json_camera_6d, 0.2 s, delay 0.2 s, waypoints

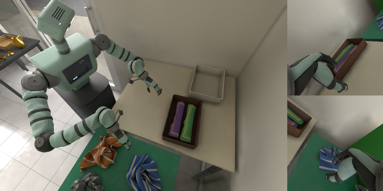R -91 256 717, 14 65 75, 61 54 -58, 34, tips 13 16 105, 18 62 106, 3 63 105. L 67 -20 864, 25 67 70, -83 -23 51, 60, tips 12 -3 105, 18 -75 106, 4 -76 105. Base. Camera 838, -7 -61 -79
{"right": {"position": [-0.091, 0.256, 0.717], "rotation": [0.780, -0.539, 0.318, 0.609, 0.541, -0.580], "gripper": 0.034, "thumb": [0.013, 0.016, 0.105], "index": [0.018, 0.062, 0.106], "middle": [0.003, 0.063, 0.105]}, "left": {"position": [0.067, -0.020, 0.864], "rotation": [-0.502, 0.705, -0.501, -0.829, -0.228, 0.510], "gripper": 0.060, "thumb": [0.012, -0.003, 0.105], "index": [0.018, -0.075, 0.106], "middle": [0.004, -0.076, 0.105]}, "base": [0.000, 0.000, 0.000]}

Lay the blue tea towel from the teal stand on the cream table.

{"right": {"position": [-0.077, 0.295, 0.714], "rotation": [0.922, -0.349, 0.170, 0.373, 0.680, -0.631], "gripper": 0.034, "thumb": [0.013, 0.015, 0.105], "index": [0.017, 0.061, 0.105], "middle": [0.003, 0.063, 0.105]}, "left": {"position": [0.067, -0.020, 0.864], "rotation": [-0.500, 0.708, -0.498, -0.829, -0.226, 0.511], "gripper": 0.060, "thumb": [0.013, -0.003, 0.105], "index": [0.018, -0.077, 0.105], "middle": [0.004, -0.076, 0.105]}, "base": [0.000, 0.000, 0.000]}
